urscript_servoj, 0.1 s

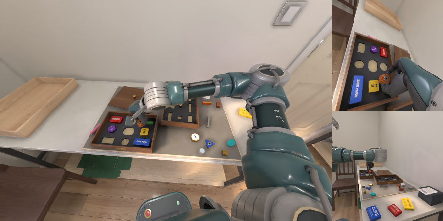R joints 94 41 -94 127 62 -63 53, 446 18 94, 0 -1 -100, 77 64 -1, 15, tips 15 25 124, 15 67 125, 6 45 63, -10 43 56, -22 42 51. Torso joints 573. Base. Head -14 49. Camera 129 -22 511, 63 -16 -76, -25 -97 0
servoj([1.6324, 0.7136, -1.6473, 2.2140, 1.0766, -1.1016, 0.9333])
rq_move(214)
set_thumb([0.015, 0.025, 0.124])
set_index([0.015, 0.067, 0.125])
set_middle([0.006, 0.045, 0.063])
set_ring([-0.010, 0.043, 0.056])
set_little([-0.022, 0.042, 0.051])
set_torso([0.573])
set_base([0.000, 0.000, 0.0000])
set_head([-0.2514, 0.8535])

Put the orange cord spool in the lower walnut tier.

servoj([1.6555, 0.5458, -1.6433, 2.2099, 1.0468, -1.1736, 1.0883])
rq_move(254)
set_thumb([0.016, 0.041, 0.120])
set_index([0.018, 0.051, 0.120])
set_ring([-0.010, 0.044, 0.055])
set_torso([0.565])
set_base([0.000, 0.000, 0.0001])
set_head([-0.2491, 0.8529])
